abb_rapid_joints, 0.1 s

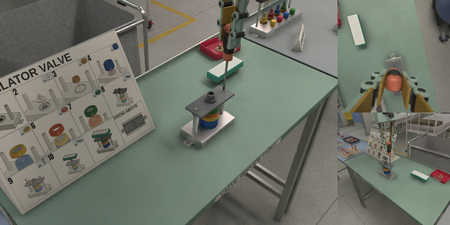R joints -25 40 77 0 63 138, 839 378 285, 0 0 -100, -92 39 -1, 31. Torso joints 156. Camera 379 1066 736, 53 -54 -66, -71 -70 0
MoveAbsJ [-25.1,39.9,76.7,-0.3,63.1,138.0], vmax, fine, tool0;
g_MoveTo 30.7;
Set_torso [156.5];

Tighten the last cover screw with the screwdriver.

MoveAbsJ [-25.0,40.1,77.0,0.0,62.8,140.1], vmax, fine, tool0;
g_MoveTo 0.0;
